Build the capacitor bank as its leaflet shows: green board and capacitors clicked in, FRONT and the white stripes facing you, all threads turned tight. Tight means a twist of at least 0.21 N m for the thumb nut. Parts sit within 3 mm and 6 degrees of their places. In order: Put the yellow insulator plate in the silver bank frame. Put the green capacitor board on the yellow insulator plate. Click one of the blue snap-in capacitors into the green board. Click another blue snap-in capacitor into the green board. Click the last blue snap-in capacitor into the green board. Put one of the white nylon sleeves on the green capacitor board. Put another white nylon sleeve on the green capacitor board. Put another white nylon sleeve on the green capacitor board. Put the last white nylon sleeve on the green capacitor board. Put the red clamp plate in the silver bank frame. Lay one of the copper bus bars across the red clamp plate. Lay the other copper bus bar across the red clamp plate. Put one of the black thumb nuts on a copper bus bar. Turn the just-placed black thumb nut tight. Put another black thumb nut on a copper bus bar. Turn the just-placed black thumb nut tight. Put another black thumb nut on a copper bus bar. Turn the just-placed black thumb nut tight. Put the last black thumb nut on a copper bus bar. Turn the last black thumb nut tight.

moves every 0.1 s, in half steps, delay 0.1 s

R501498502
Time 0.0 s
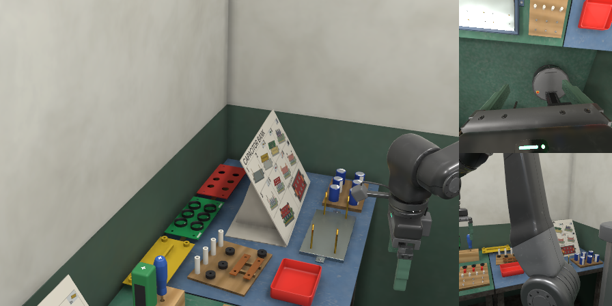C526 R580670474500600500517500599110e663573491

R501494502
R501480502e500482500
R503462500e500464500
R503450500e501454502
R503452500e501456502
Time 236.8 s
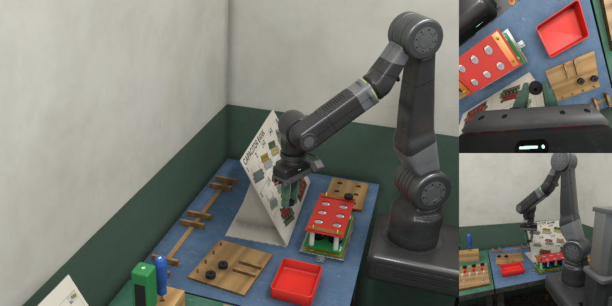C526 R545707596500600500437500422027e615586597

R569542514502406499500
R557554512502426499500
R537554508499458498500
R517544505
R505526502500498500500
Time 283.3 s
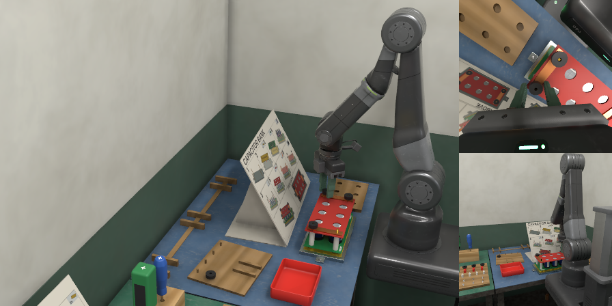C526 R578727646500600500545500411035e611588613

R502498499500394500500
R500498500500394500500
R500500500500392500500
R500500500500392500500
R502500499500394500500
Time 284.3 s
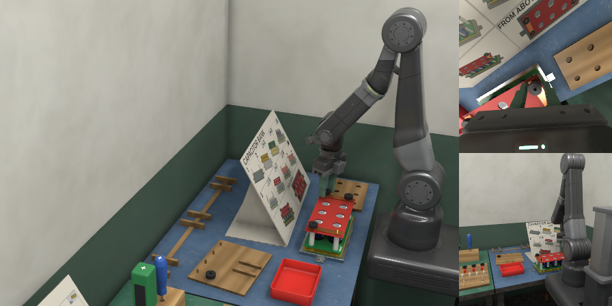C526 R579726646499600500565500576035e611587613

R500498500500394500500
R500500500502392499500
R502500499502392499500
R502500499500394500500
R502498499500394500500
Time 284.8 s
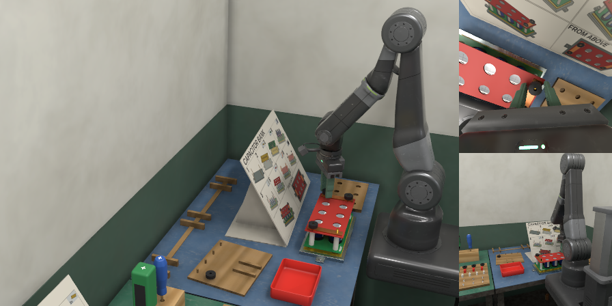C526 R579726646500600500472500596035e611587613

R500498500500392500500
R500500500500392500500
R500500500500394500500
R502500499500394500500
R502498499500392500500
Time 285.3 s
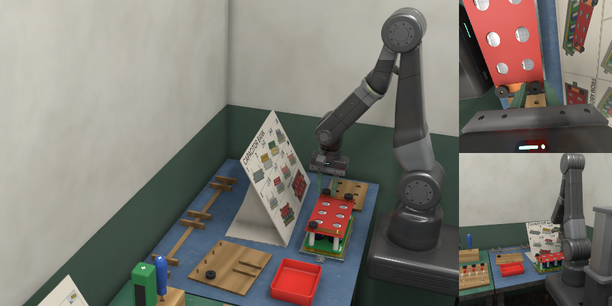C526 R579726646500600500405500530035e611587613

R500500500500392500500
R500500500500394500500
R500500500500394500500
R502498499500400500500
R502498499500436500500
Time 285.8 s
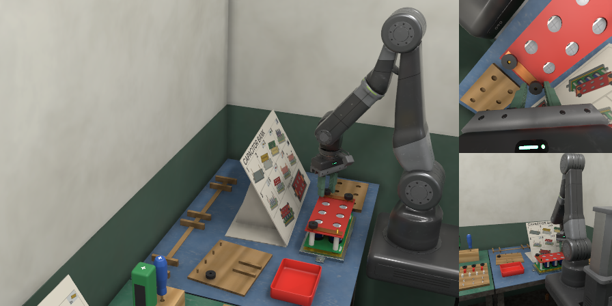C526 R579726646501600500422500438035e611587613

hold
hold
R500500500501500502465
hold
R499500498500500500500
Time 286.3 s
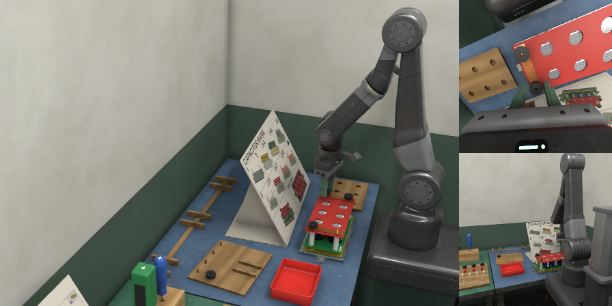C526 R579726646500600500443500418035e611587613

hold
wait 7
R499500498
hold
hold
R499502498500544500500
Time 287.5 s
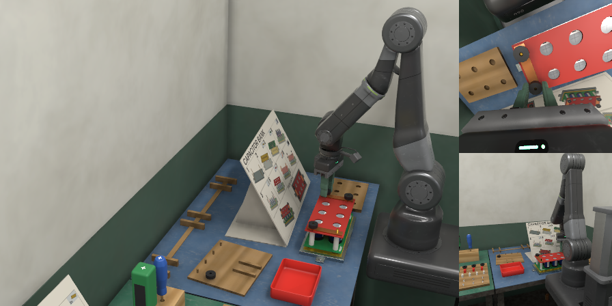C526 R579726646500600500443500418026e611587613

R499502498500588500500
R499502498500606500500
R499502498500608500500
R499502498500608500500
R499502498500608500500
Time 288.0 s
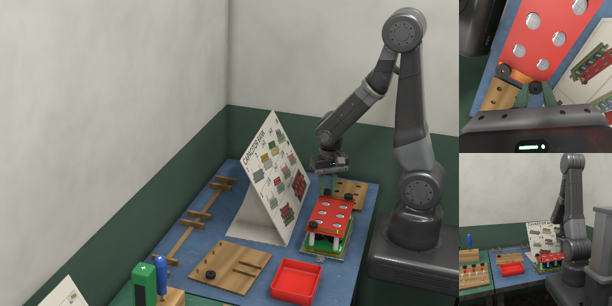C526 R579726646500600500401500483026e611587613

R499502498500608500500
R499502498500610500500
R499502498500610500500
R497502499500608500500
R497502499500608500500
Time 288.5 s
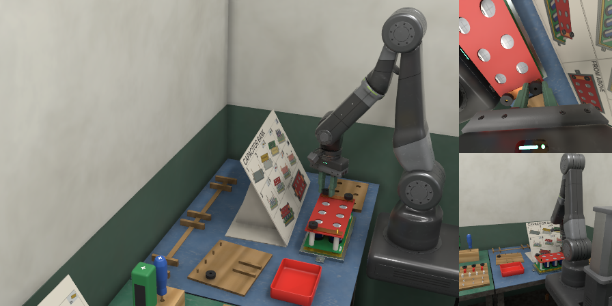C526 R579726646500600500432500573026e611587613

R497502499501610502500
R497502499501610502500
R497502499500608500500
R497502499500608500500
R497502499500608500500
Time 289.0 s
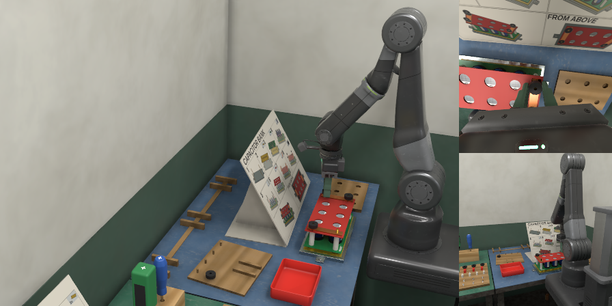C526 R579726645500600500523500597026e611587613

R497502499500608500500
R497502499500608500500
R498502501500610500500
R498502501500610500500
R498502501500608500500
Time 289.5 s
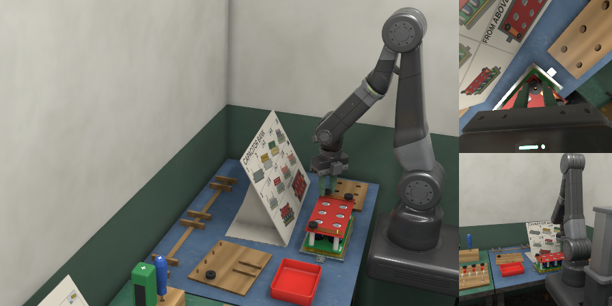C526 R579726645500600500594500535026e611587613

R498502501500608500500
R498502501500608500500
R498502501500608500500
R500502500500610500500
R500502500500610500500
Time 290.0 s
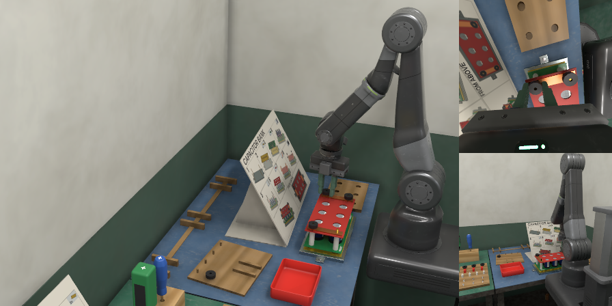C526 R579726645500600500581500442026e611587613

R500502500500608500500
R500502500500608500500
R500502500500608500500
R500502500500602500510
R500502500500566500509
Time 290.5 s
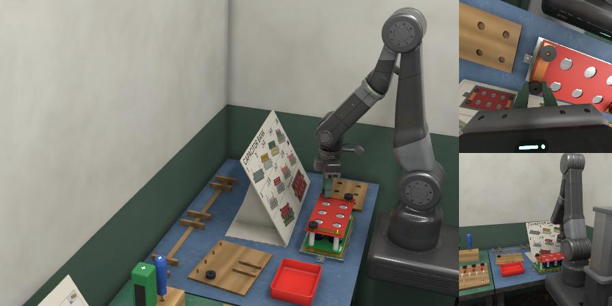C526 R579726646500600500497500400026e611587613

hold
hold
R499500498500494500500
R499498498500458500500
R500498500500418500500
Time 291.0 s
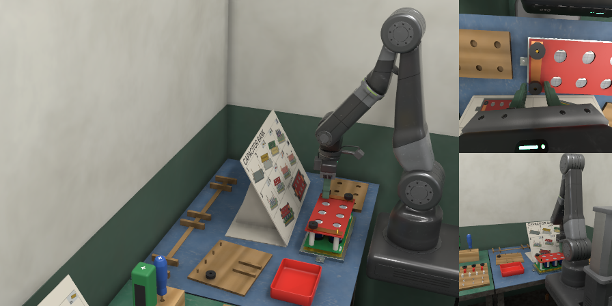C526 R578727645500600500483500402035e611588613

R502498499500396500500
R502500499500392500500
R500500500500392500500
R500500500500394500500
R500500500500394500500
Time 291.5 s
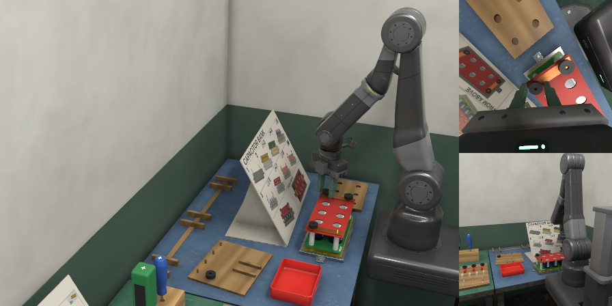C526 R578727646500600500570500428035e611587613

R502500499500394500500
R502500499500392500500
R500500500500392500500
R500498500500394500500
R500498500500394500500
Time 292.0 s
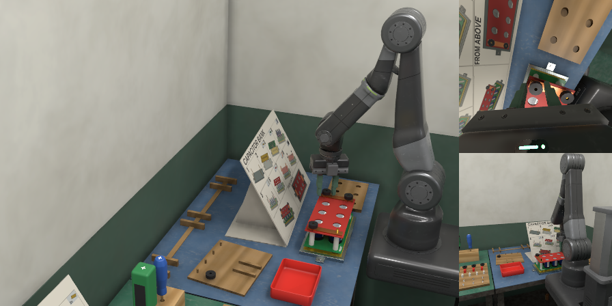C526 R578727646499600500598501518035e611588613

R502500499500392500500
R502500499500392500500
R500500500502394499500
R499500498502394499500
R501500497500392500500
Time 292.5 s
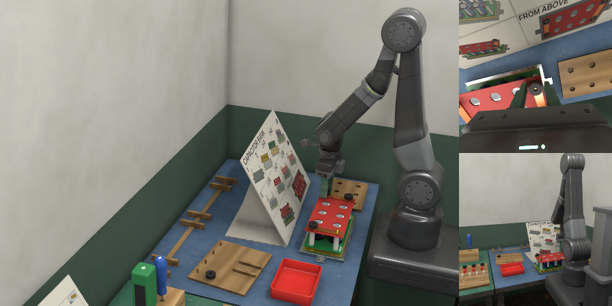C526 R578727646500600500540500592035e611587613

R502500499500392500500
R500498500500394500500
R500500500500394500500
R500500500500394500500
R502500499500392500500
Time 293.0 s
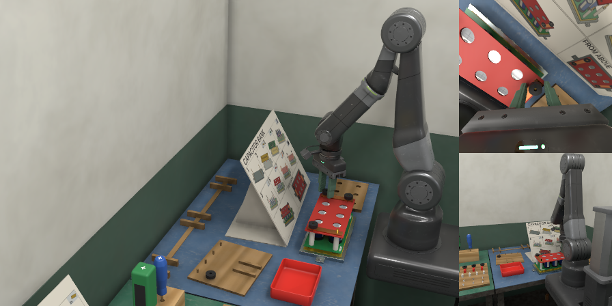C526 R578727645500600500446500584035e611588613

R500498500500392500500
R500498500500394500500
R500500500500394500500
R502500499500392500500
R502500499500392500500
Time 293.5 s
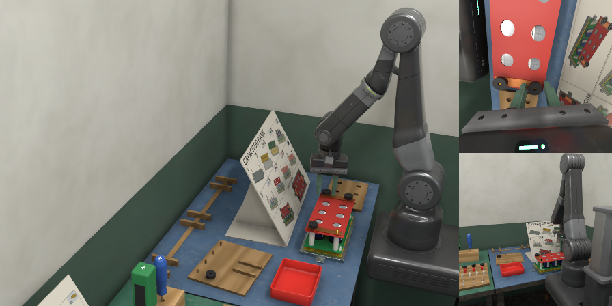C526 R578727646500600500400500502035e611588613

R500500500501394502500
R500500500501394502500
R502498499500400500500
R502498499500436500500
R500500500500476500500
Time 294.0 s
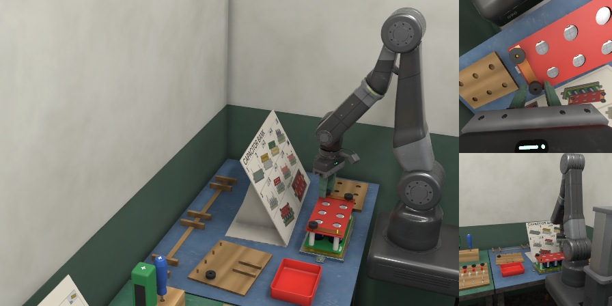C526 R579727646500600500439500421035e611588613

hold
R499500498500500500465
hold
hold
hold
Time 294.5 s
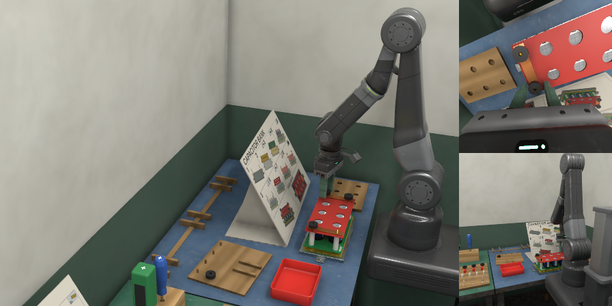C526 R578727645500600500443500418035e611588613

hold
hold
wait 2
R499500498500544500500
R499500498500588500500
R499500498500606500500
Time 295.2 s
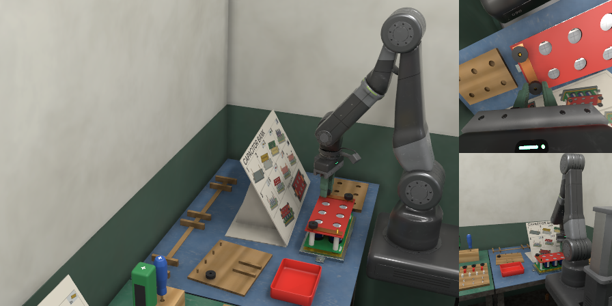C526 R579727646500600500434500425026e611588613

R499500498500608500500
R499500498500610500500
R499500498500610500500
R499500498500608500500
R499500498500608500500
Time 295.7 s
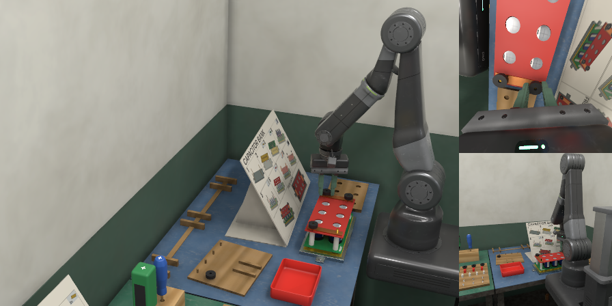C526 R579727646500600500401500513026e611588613

R499500498500608500500
R497500499500608500500
R497500499500610500500
R497500499500610500500
R497500499500608500500
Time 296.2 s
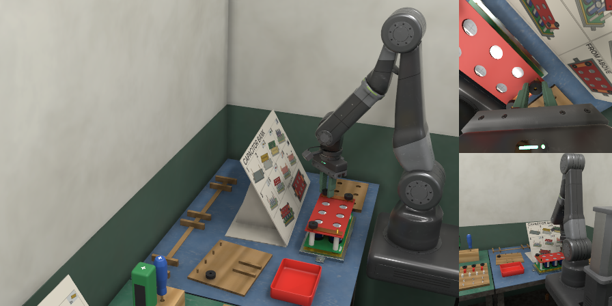C526 R579727646500600500456500590026e611588613

R497500499500608500500
R497500499500608500500
R497500499500608500500
R497500499501610502500
R497500499501610502500
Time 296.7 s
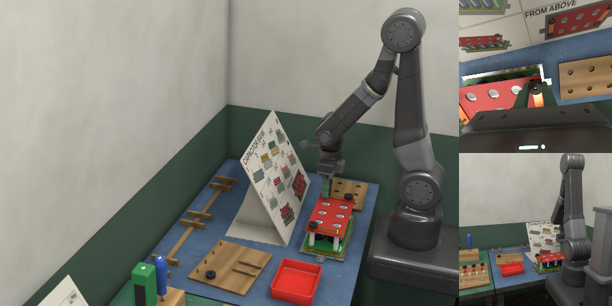C526 R579727645500600500550500587026e611588613

R498500501501608502500
R498500501500608500500
R498500501500608500500
R498500501500608500500
R498500501500608500500
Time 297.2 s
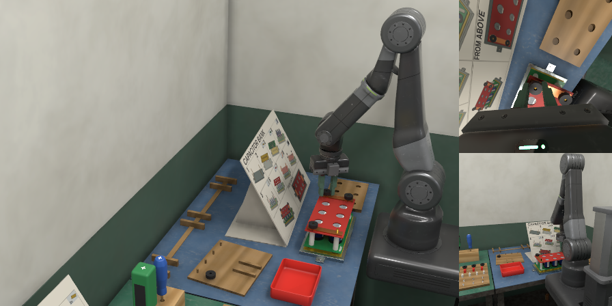C526 R579727645500600500600500506026e611588613

R498500501500608500500
R498500501500608500500
R500500500500608500500
R500500500500608500500
R500500500500608500500
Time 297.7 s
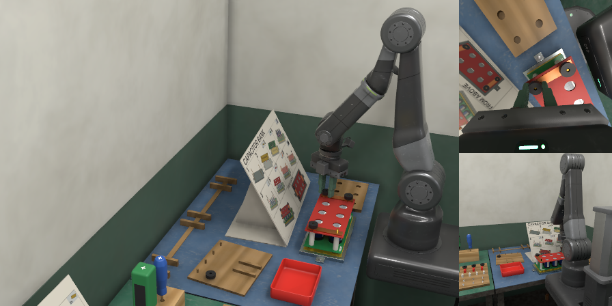C526 R579727645500600500560500420026e611588613

R500500500500608500500
R500500500500600500510
R500500500500562500500
R500500500500524500500
hold
